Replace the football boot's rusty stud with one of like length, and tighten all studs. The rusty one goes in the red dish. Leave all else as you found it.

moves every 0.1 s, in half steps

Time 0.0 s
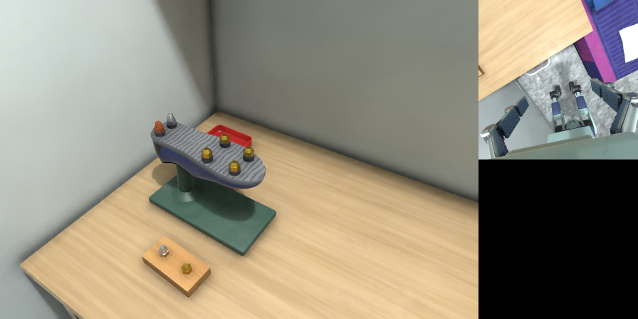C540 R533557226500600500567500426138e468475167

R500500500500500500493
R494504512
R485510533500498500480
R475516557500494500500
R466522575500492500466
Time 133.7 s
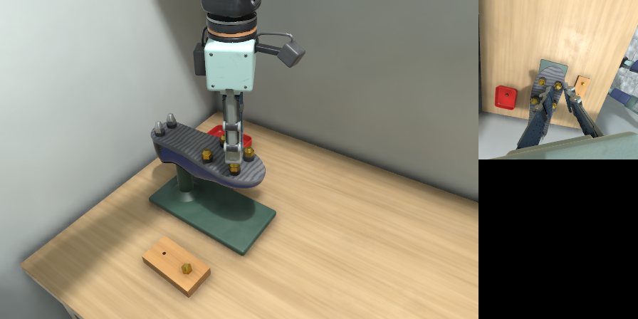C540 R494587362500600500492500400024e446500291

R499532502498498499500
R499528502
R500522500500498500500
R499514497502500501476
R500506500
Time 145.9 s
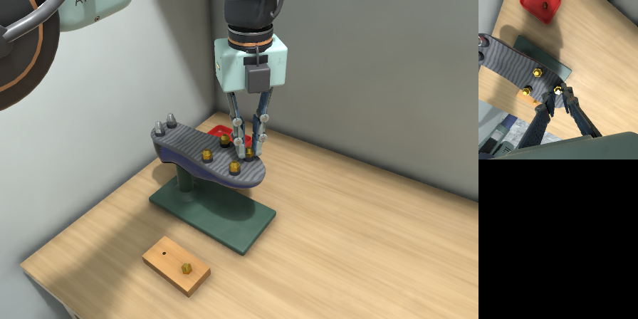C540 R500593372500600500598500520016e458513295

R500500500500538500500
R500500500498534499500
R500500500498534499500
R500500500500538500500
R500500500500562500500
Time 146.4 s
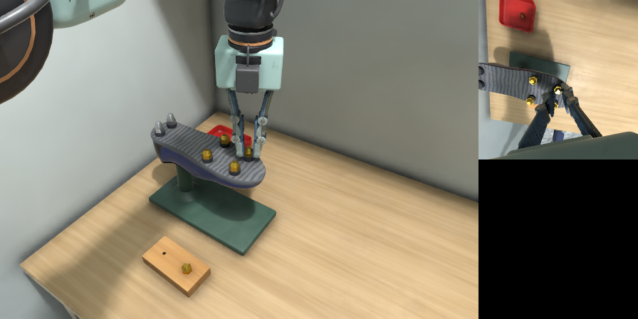C540 R500593372500600500599500484016e457513296

R500500500500588500500
R500500500499600497500
R500500500499602497500
R500500500500604500500
R500500500500606500500
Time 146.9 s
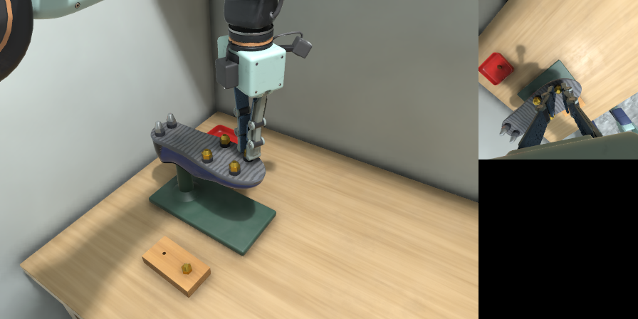C540 R500593372500600500544500410016e453512298

R500500500498604499500
R500500500498602499500
R500500500499604497500
R500500500499606497500
R500500500500604500500
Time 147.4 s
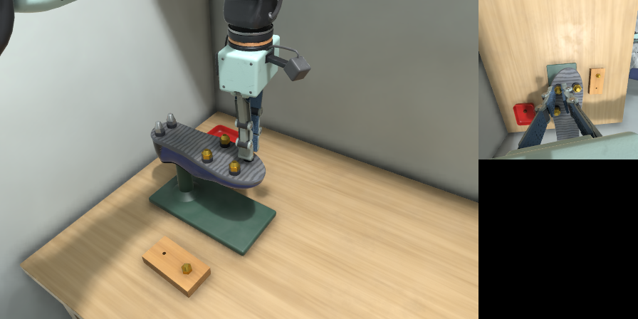C540 R500593372500600500460500408016e450513301

R500500500500604500500
R500500500498602499500
R500500500498602499500
R500500500499604497500
R500500500499596497500
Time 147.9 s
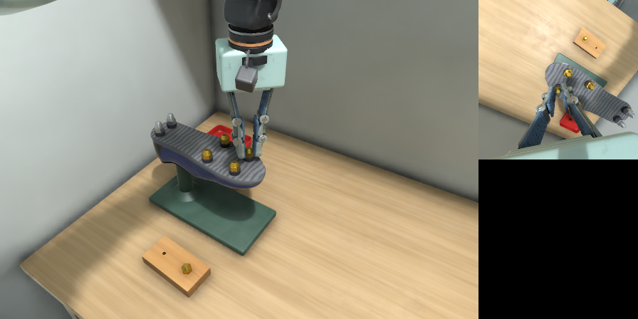C540 R500593372500600500400500490016e446514303

R502500501500562500500
hold
hold
hold
R502500501500484500510
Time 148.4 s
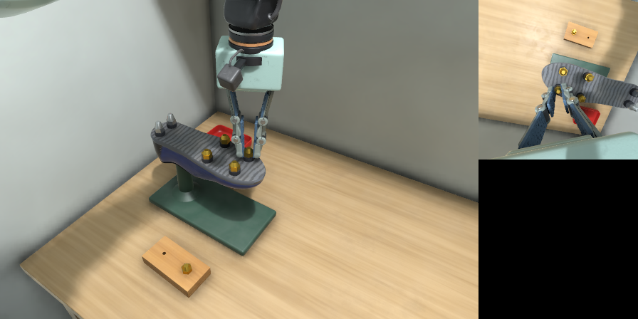C540 R500593372499600500400499508016e445514304

R500500500500464500509
R500500500500432500500
R500500500500404500500
R501500498500390500500
R500500500500390500500
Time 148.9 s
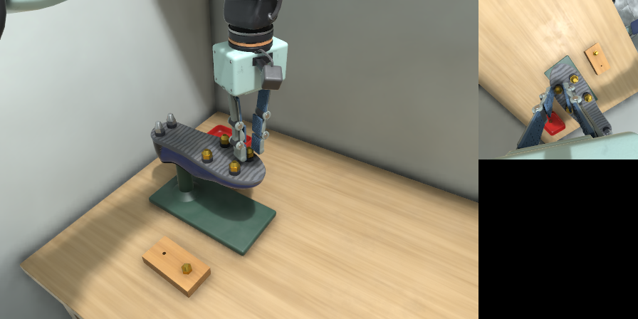C540 R500593371500600500423500436025e448513302

R500500500502392501500
R500500500502392501500
R501500498500390500500
R500500500500390500500
R500500500499390502500
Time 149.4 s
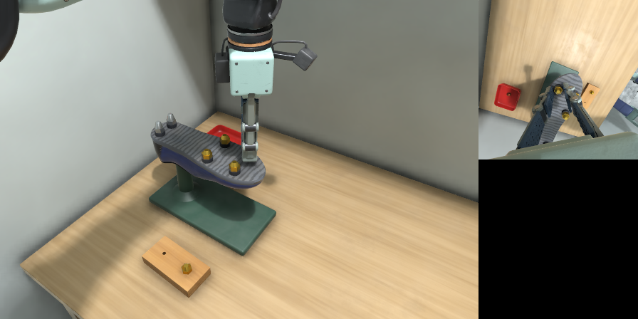C540 R501593372500600500515500401025e451512299

R498500499499390502500
R500500500500390500500
R500500500500388500500
R500500500500392500500
R500502500499392502500
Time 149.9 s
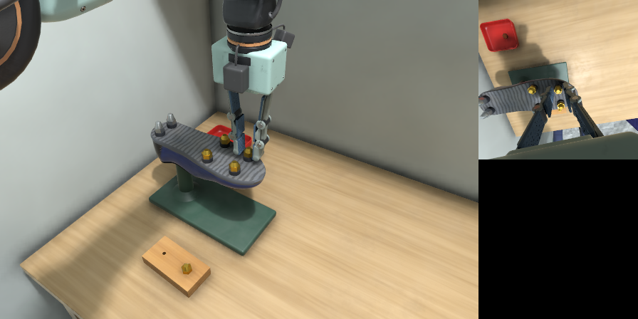C540 R500593372500600500593500462025e455512297

R500500500499390502500
R500500500500392500500
R500500500502390501500
R497500501501390503500
R500502500499390502500
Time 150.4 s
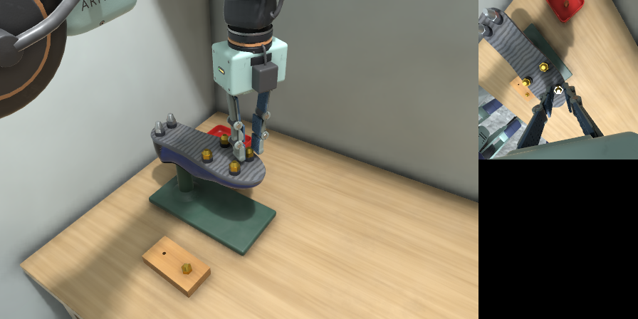C540 R500593371500600500580500560025e459513294

R500500500500392500500
R500498500502390501500
R500498500502392501500
R500502500500392500500
R498502499500394500500
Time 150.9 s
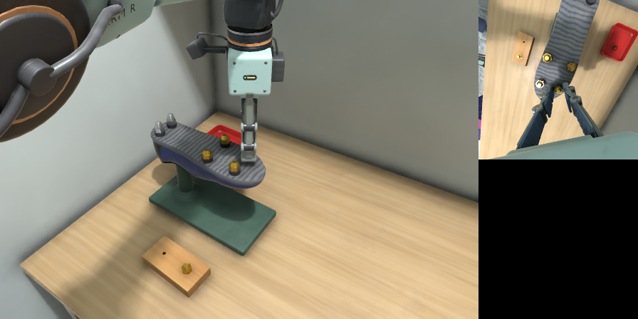C540 R500593371500600500491500600025e463514292

R500500500500418500500
R500500500500448500488
R499500502500476500500
R500500500500498500500
R500500500500520500500
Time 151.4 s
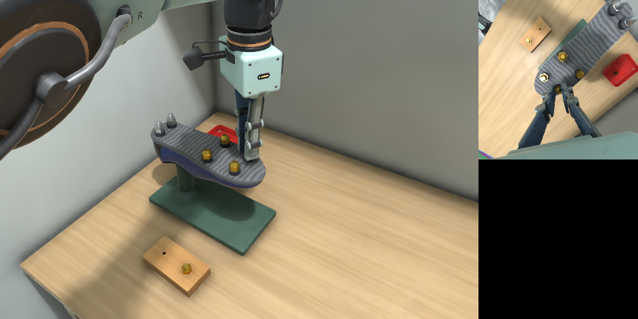C540 R500593371500600500461500592016e465515291

R500500500500538500495
R500500500500566500500
R500500500500592500500
R500500500500602500500
R500500500500602500500
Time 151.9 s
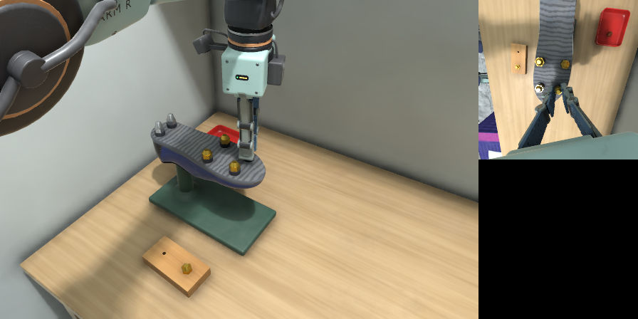C540 R500593372500600500534500594016e462514292

R500500500498604499500
R501500498498598499500
R501500498498576499500
R499500497498548499500
R499500497498536499500
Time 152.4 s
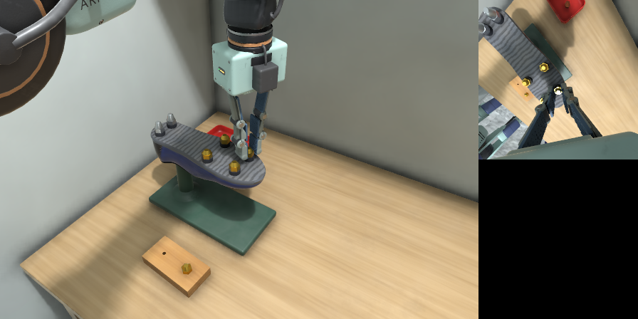C540 R500593372500600500586500550016e459513294

R499500497500534500500
R499500497500534500500
R499500497498538499500
R499500497498562499500
R499500497498590499500e494500503
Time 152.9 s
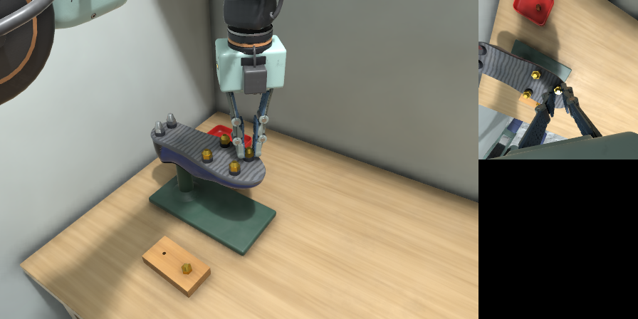C540 R500593372500600501600500506016e458512295

R499500497498602499500
R499500497498604499500
R499500497498604499500
R499500497498600499500
R499500497498576499500
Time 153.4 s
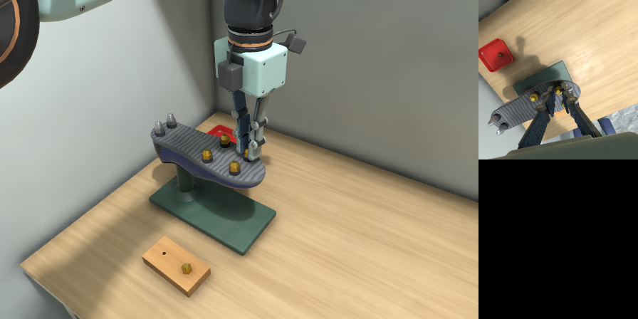C540 R501593372500600500564500423016e455512297

R499500497500550500500
R499500497500536500500
R499500497498534499500
R499500497498534499500
R499500497500538500500
